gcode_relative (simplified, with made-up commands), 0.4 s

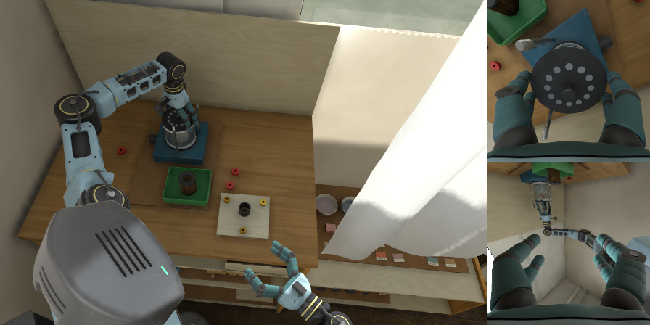R 357 38 220, -25 97 0, -97 -25 0, 80, tips 19 -48 131, 19 48 131, -19 48 131, -19 -48 131. L 388 620 165, 0 0 -100, -43 90 0, 109, tips 19 63 132, 19 -62 132, -19 -62 132, -19 62 132. Base. Camera 137 -150 1052, 33 46 -82, 86 -51 5

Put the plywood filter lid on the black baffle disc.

T2 G91 G1 X-0.3 Y0.4 Z24.6 A0.0 B0.0 C0.0 S108.2
